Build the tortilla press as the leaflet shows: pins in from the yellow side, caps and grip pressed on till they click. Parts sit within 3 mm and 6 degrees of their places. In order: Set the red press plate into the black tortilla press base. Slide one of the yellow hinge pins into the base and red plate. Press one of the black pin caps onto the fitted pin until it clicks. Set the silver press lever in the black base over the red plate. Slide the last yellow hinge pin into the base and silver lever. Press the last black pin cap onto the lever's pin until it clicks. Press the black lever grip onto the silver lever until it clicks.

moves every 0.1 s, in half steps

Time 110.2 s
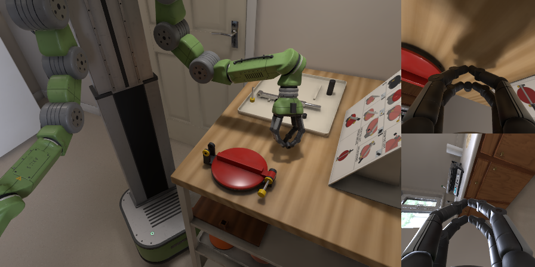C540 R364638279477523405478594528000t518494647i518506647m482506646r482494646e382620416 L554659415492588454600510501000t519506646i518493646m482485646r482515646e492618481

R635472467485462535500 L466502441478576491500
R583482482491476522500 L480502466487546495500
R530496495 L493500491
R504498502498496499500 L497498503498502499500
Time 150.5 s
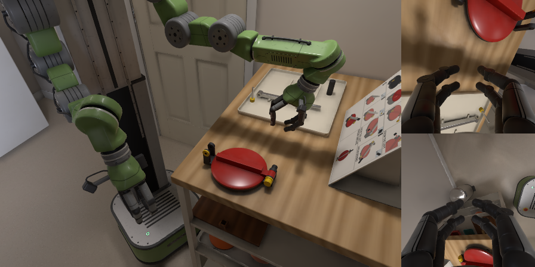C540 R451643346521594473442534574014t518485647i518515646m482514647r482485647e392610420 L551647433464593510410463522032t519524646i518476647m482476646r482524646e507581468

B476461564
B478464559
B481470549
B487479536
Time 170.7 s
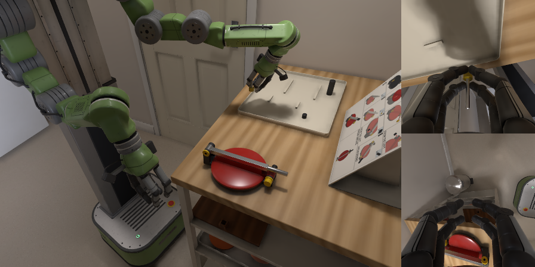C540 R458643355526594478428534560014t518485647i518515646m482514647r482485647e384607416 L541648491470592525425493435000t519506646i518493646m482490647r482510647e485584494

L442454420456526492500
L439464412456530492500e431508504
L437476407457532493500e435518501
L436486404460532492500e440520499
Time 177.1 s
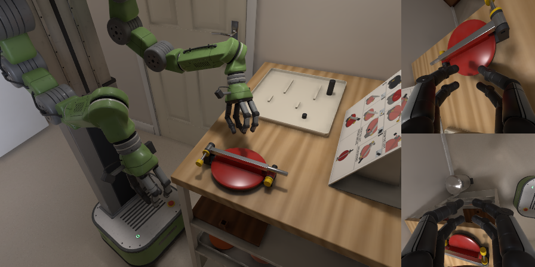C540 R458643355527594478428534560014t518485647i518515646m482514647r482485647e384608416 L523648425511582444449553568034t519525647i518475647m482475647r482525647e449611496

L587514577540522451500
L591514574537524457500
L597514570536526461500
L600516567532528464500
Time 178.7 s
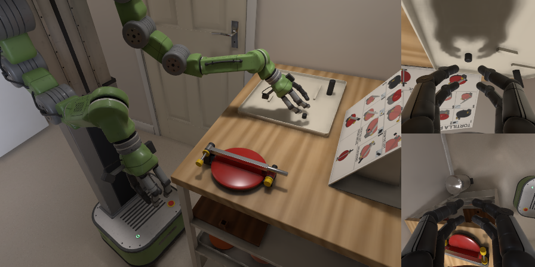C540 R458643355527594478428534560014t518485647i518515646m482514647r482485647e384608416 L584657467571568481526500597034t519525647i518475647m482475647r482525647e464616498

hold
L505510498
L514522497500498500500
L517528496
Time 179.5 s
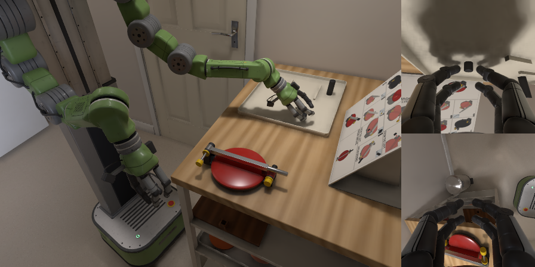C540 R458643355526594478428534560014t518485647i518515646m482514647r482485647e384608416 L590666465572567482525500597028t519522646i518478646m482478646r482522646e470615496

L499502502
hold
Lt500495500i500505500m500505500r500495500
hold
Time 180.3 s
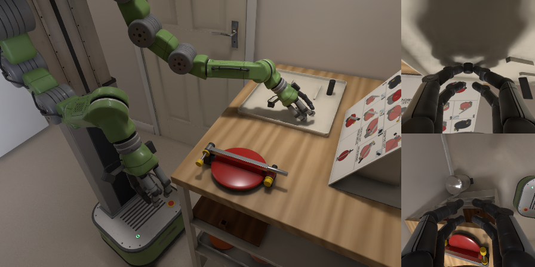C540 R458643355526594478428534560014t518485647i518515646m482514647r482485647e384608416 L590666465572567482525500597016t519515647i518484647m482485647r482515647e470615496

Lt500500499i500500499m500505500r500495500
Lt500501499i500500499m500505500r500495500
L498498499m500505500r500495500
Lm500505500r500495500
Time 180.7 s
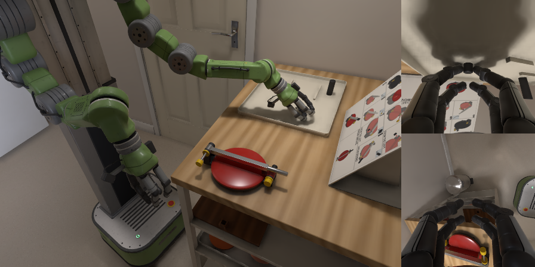C540 R458643355527594478428534560014t518485647i518515646m482514647r482485647e384608416 L590666465572567482525500597017t519516647i518483647m482490647r482510647e470615496

Lm500505500r500495500
Lt500498499i500504499m500503498r500497498
Lt500495499i500507498m500506497r500495497
Lm500505497r500495497
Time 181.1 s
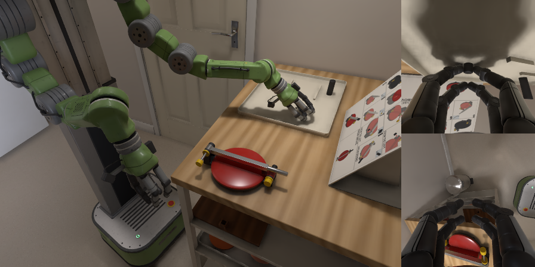C540 R458643355527594478428534560014t518485647i518515646m482514647r482485647e384608416 L590666465572567482525500597015t519515646i518484646m482494646r482507646e470615496

Lt500495499m500505498r500495498
Li500507498m500506498r500494498
hold
hold
L497486501
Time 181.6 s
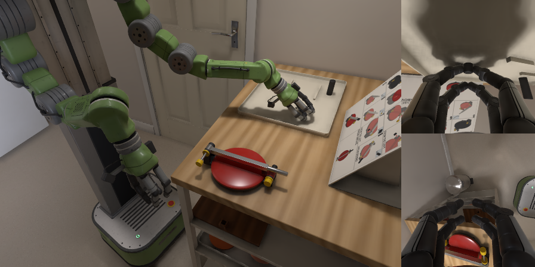C540 R458643355526594478428534560014t518485647i518515646m482514647r482485647e384608416 L590666465572567482525500597014t519515647i518485646m482494646r482506646e470615496

L497470501
L497454501
L497446501
L498448499
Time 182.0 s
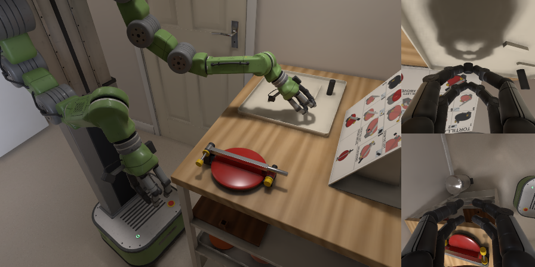C540 R458643355526594478428534560014t518485647i518515646m482514647r482485647e384608416 L590657465572567482525500597014t519515647i518485646m482494646r482506646e470614496

L498460499
L498480499
L497494501
hold
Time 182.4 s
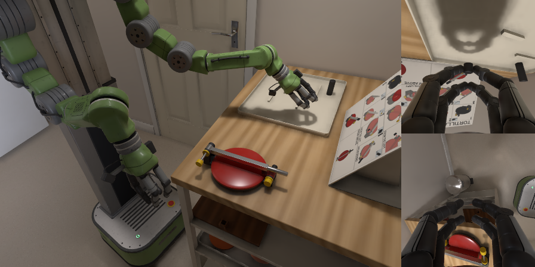C540 R458643355526594478428534560014t518485647i518515646m482514647r482485647e384608416 L590652465572567482525500597014t519515647i518485646m482494646r482506646e470613496

hold
R500500506506514496500t500503500i500498500m500497500r500503500 L483498495495496511500
R505502513515532491500t500505500i500495500m500495500r500505500 L463498485490490524500
R511504520521550485500t500505500m500495500r500506500 L441496476484484539500
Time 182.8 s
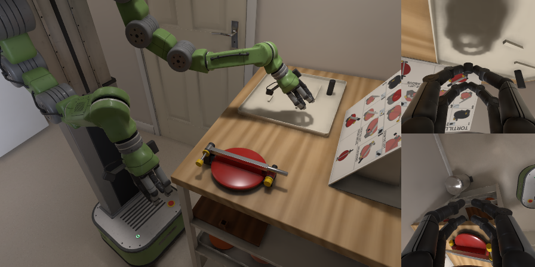C540 R459643357527594480440533573008t518489647i518512647m482511647r482488647e384607416 L584653463564575482519507598014t519515647i518485646m482494646r482506646e470612496

R513504525528566484500t500505500i500495500m500495500r500506500 L421496467479478550500e507482488
R516506530533574483500t500505500i500495500m500495500r500506500 L406498459479470552500e502488484
R516506530535578482500t500505500i500495500m500495500r500505500e501498503 L397498455482464549500e491488481
R516506530535580482500i500495500m500496500 L391500455485460541500
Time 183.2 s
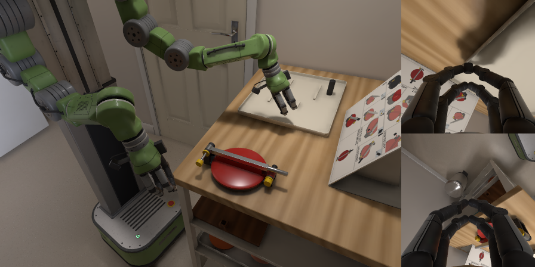C540 R463645364531594488494515599000t518494647i518508647m482507647r482493648e384605417 L563653454539590482490524596014t519515647i518485646m482494646r482506646e469609493

R517506531537578485500t500510495i500486493m500485492r500516492 L391500455484458533500
R515506532538578487500t500516492i500477488m500476487r500524487 L391500455480460528500
R516506530539578490500t500509496i500488494m500487494r500514493 L392500458473462528500
R517506531539578490500t500504499i500495498m500494498r500507498 L391502459467464532500
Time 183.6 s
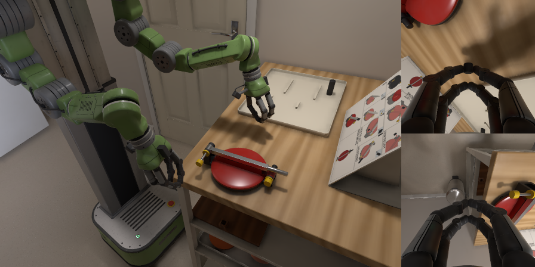C540 R467646371534594495551486585000t518495647i518506646m482506647r482495647e384603418 L539653444525594476456534583014t519515647i518485646m482494646r482506646e458611493

R517506531538578492500t500503499i500496498m500495498r500506498 L394502458462466539500
R517506531539578495500t500503498r500506497 L398502458461470547500
R517504531541578495500t500502498i500496498m500495497r500505497 L403502458463474554500
R517506531542578498500t500503498i500495498 L408504462467478560500
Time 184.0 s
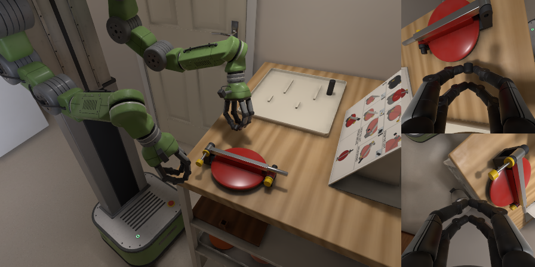C540 R472648378537593503587465533000t518494646i518507646m482506647r482494647e385601418 L517654435501589454427532561014t519515647i518485646m482494646r482506646e449611497

R517506531544576499500 L412506466470482561500
R518506529543576500500 L423514471474486557500
R516510528540572502500 L437524478479490545500
R515522528534560501500t500503499i500496498m500495498 L459530485486496529500
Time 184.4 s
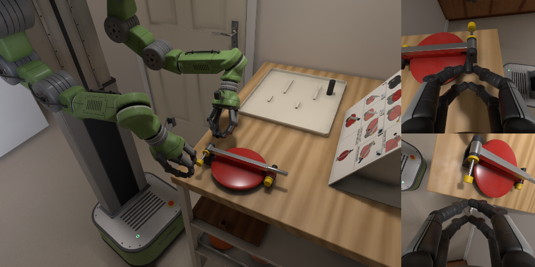C540 R476650384540591511589465471000t518494646i518507646m482506646r482494647e386598418 L501657428475575439414511549014t519515647i518485646m482494646r482506646e447610499

R511536526525544502500 L480532492495498513500
R508540518514524502500 L493520497
R504536510504510500500t500503498
R501520507
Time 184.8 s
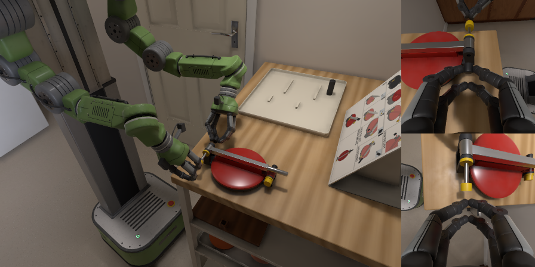C540 R478659388540591512583469454000t518494646i518507646m482506646r482494647e386600419 L500661428473573438413509548014t519515647i518485646m482494646r482506646e447611499

R498504504m500496498
Rt500502499r500504498
hold
R499500502
R503502508502498501500r500504498 L498500499498502499500
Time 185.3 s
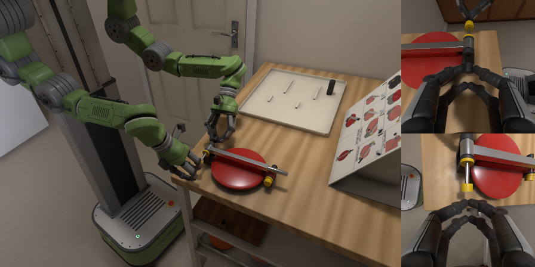C540 R478659388541591512583469454000t518494646i518507646m482507646r482494647e386601419 L500661428473574438413509549014t519515647i518485646m482494646r482506646e447611499

R508504516
R509502521m500496498 L499500502498502499500
R508500523 L499498502
R509496521r500504498
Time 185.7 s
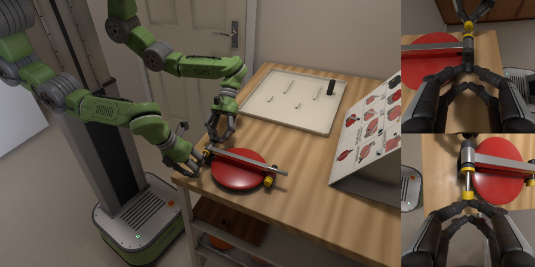C540 R480659392540591513584470454000t518494646i518507646m482507646r482494646e387601420 L500661427472573437414510550014t519515647i518485646m482494646r482506646e447612499

R509496519t500515492i500478488m500478487r500522487 L498498499
R509498519t500529481i500461471m500461470r500540469 L495498496
R507498520t500537470i500452454m500452453r500549452 L493498491
R508498518m500452454r500548453 L491500490
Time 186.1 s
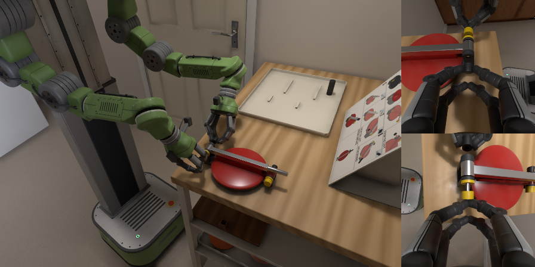C540 R483659396540591513584470454000t518497645i518505645m482505645r482496645e387600421 L499661426472573437414510550014t519515647i518485646m482494646r482506646e447612499

R507498516 L491500490
Rt501535472m500452455r500548454 L493498491
R498498504t501530477i500457463m500457463r500543462 L493498491
Rt500525483i500463472m500463472r500537471
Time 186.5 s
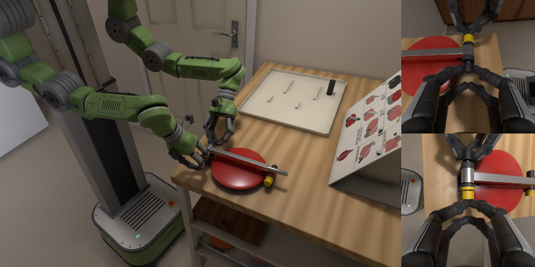C540 R484659398540591513584470454000t519497644i518506645m482504645r482496645e388600421 L498661424472573437414510550014t519515647i518485646m482494646r482506646e447612498

Rt500519488i500470480m500471480r500530479
Rt500525483i500463472m500464472r500537471 L497498501
Rt500529479i500459466m500459466r500541465
Rt500534473i500454457m500454457r500546456 Lt500495498i500506499
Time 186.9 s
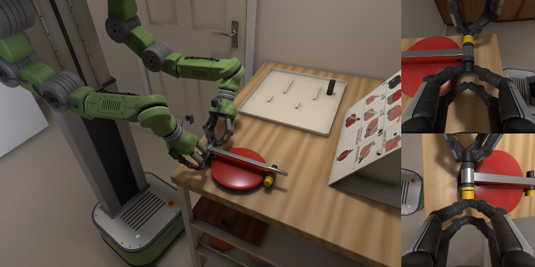C540 R484659398540591513584470454000t518497645i518506645m482505645r482496645e388600421 L498661424472573437414510550014t519515647i518485646m482494646r482506646e446612498

R499498502t500535471i500452454m500452454r500548453
Rt500535472m500452455
hold
Rt500532474i500454458m500455458r500546457
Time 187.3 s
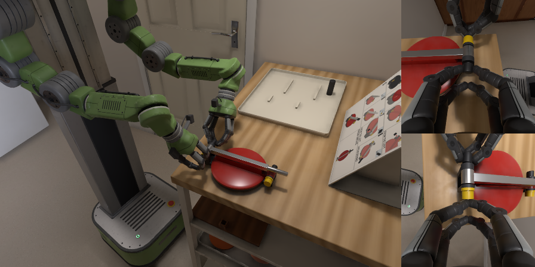C540 R484659399540591513584470454000t518496644i518506645m482504645r482495645e388600421 L498661424472573437414510550014t519514646i518484647m482494646r482506646e446612498

Rt500527480i500460468m500460468r500540467
Rt500521485i500467476m500467476r500534475
Rt500515490i500475484m500475484r500526483 Lt500497499i500505498m500504498r500496498
Rt500509494i500484491m500484491r500517490 Lt500499499i500502499m500501499r500499499
Rt500502498i500495497m500494496r500507496 Lt500501500i500499500m500499500r500501500
Rt500498500i500501500m500500499r500501499 Lt500501500i500499500m500499500r500501500
Ri500501500r500501499 Lt500502500i500498500m500498500r500502500
Rr500501499 Lt500503500i500497500m500497500r500503500
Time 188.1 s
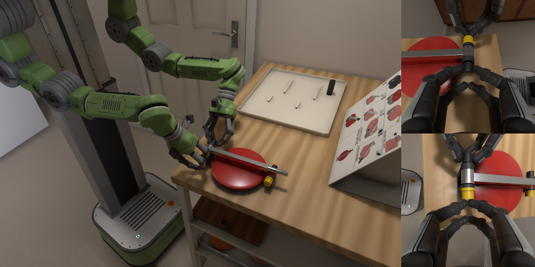C540 R484659399540591513584470454000t518493645i518507645m482507645r482494645e388600421 L498661424472573437414510550018t519516646i518483647m482492646r482508646e446612498

Rt500495501i500503502m500505501r500496501 Lt500506500i500495500m500493500r500507500
Ri500503502m500505502 Lt500506500m500487500r500512500
Rt500497501i500501501m500503501r500498501 Lt500503500i500498499
Rt500499501i500498501m500501501 Lr500507500
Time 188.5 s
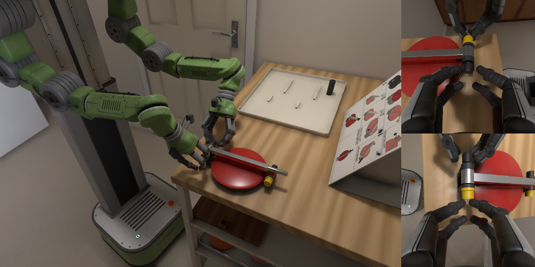C540 R484659398540591513584470454005t518488646i518509647m482511646r482491646e388600421 L498661424472573437414510550028t519522646i518478647m482482646r482518646e446612498

Ri500497500m500499500r500501500 Lt500499500
Rt500501500m500498500r500502500
Rt500502500m500503500r500498500
Rt500503500i500498499m500503500
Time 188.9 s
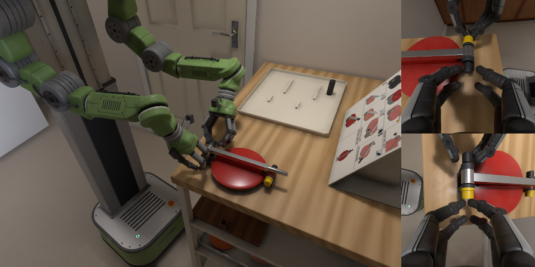C540 R484659398540591513584470454001t518490646i518507647m482511646r482491646e388600421 L498661424472573437414510550027t519522646i518479646m482479646r482521646e446612498

Rm500502500
Rt501503500m500501500 L499498502i500501500
Rt501503500i500499500m500501500r500499500 L503498508
Rt500504500 L507498516
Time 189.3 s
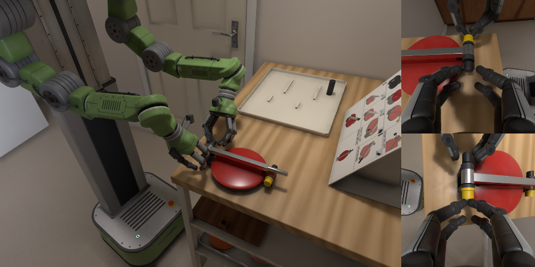C540 R484659398540591513584470454000t519492647i518506647m482513646r482489646e388600421 L499661425472573437414510550026t519522646i518479646m482479646r482521646e447612498

Rt500507497i500489495m500489496r500511496 L508498518
Rt500522487i500467478m500467481r500533481 L507498516
Rt500534474i500452457m500454463r500546462 L504498510
Rt500536471i500451452m500455460r500544459
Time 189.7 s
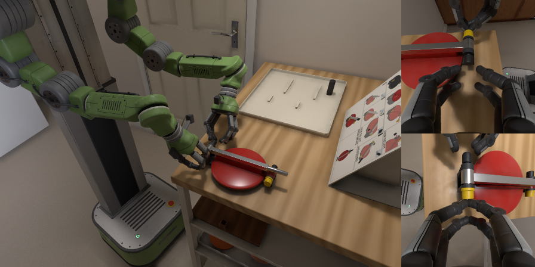C540 R484659399540591513584470454000t518495645i518504646m482505643r482496643e388600421 L500661428472573437414510550026t519522646i518479646m482479646r482521646e447611499

Ri500451452m500456461
Rr500543460 L498498499t500498500i500502500m500502500r500498500
Lt500495500i500504500m500504500r500496500
Rt500532475i500453456m500459465r500541464 Li500504500
Rt500526480i500459465m500466473r500535472 Lt500495500i500504500m500504500r500496500
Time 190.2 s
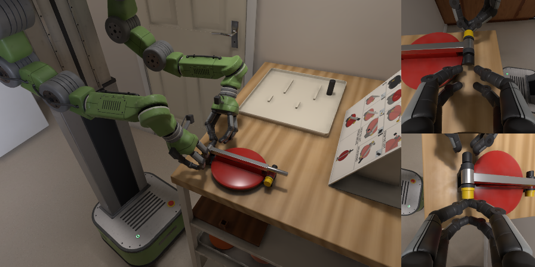C540 R484659399540591513584470454000t518496645i518505646m482505643r482496643e388600421 L500661428472573437414510550018t519517646i518483646m482482646r482518646e447611499

Rt500520486i500466475m500473481r500528480 Lt500495500i500504500m500504500r500496500
Rt500514490i500474483m500481488r500519487 Lt500495500i500504500m500504500r500496500
Rt500508495i500483490m500490494r500510493 Lt500495500i500505500m500504500r500496500
Rt500502498i500494497m500499499r500501499 Lt500495500i500505500m500504500r500496500
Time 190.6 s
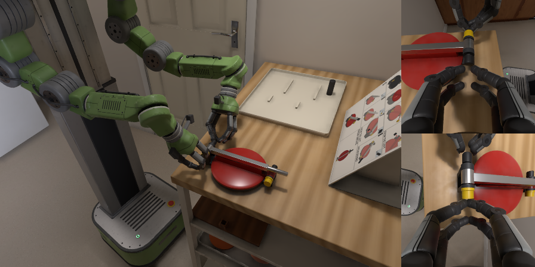C540 R484659399540591513584470454000t518493644i518503645m482506643r482495643e388600421 L500661428472573437414510550007t519511646i518488646m482486646r482513646e447611499

Rt500498500i500501500m500506502r500495502 Lt500495500i500505500m500504500r500496500
Rt500498500 Lt500495500i500505500m500504500r500496500
Lt500496500i500505500m500504500r500496500
Rt500507497i500490495m500491496r500508496 Li500505500m500504500r500496500
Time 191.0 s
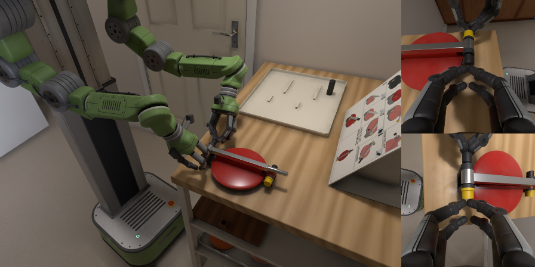C540 R484659399540591513584470454000t518490645i518505645m482511645r482491645e388600421 L500661428472573437414510550000t519506647i518492647m482491646r482509646e447611499

Rt500522486i500470478m500469480r500530480 Lm500505500r500496500
Rt500532474i500458458m500456462r500543462 Li500502499m500502500r500498500
Rt500527479i500463466m500464471r500535471 Lt500495498i500507497m500505498r500495498
Rt500520486i500470476m500472481r500528480 Lt500494498
Rt500513491i500478484m500480488r500520487 Li500507497
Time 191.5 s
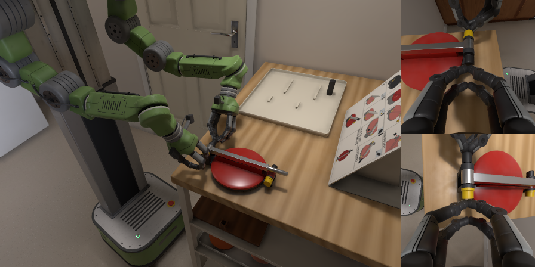C540 R484659399540591513584470454000t519493642i518503643m482506642r482496642e388600421 L500661428472573437414510550000t519505647i518493647m482494646r482506646e447611499

Rt500507496i500486492m500489494r500511494
Rt500501499i500496498m500498499r500502499
Rt500495502i500504503m500507503r500493503 Lt500496498
hold
Rr500495502
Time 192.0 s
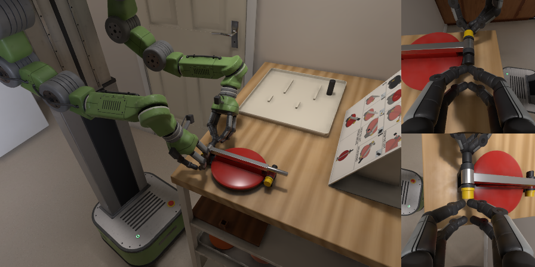C540 R484659399540591513584470454002t519488644i518506645m482511644r482490644e388600421 L500661428472573437414510550000t519505647i518493647m482494646r482506646e447611499

R499498502t500515493i500480488m500481490r500519489 Li500506497
R500500504t500530482i500462468m500462472r500538471 L495498496t500496498
R502500510t500534475i500458456m500458461r500542461 L491498490t500497498
R504500512i500458458m500460464r500540464 L490498487t500491496i500513494m500511495r500489495
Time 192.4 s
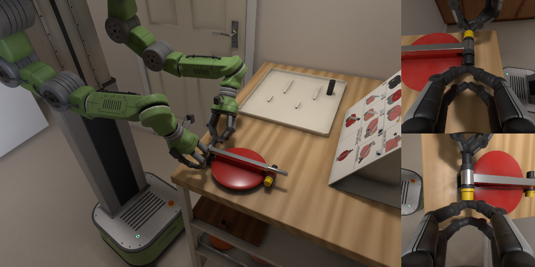C540 R484659399540591513584470454000t518494642i518503643m482505641r482496640e388600422 L500661427473573437414510550000t518505647i518493646m482494646r482506646e447611499

R505500515t500532476i500457459m500460466r500540466 L489498485t500476485i500534478m500532479r500468479
R507498516t500533477i500456459m500459466 L487498484t500464472i500548457m500545459r500454459
Rr500540466 L485498483t501463469i500550452m500547454r500453454
R506498518i500455459r500541466 L485498483497502501500t501464470i500550454m500547455
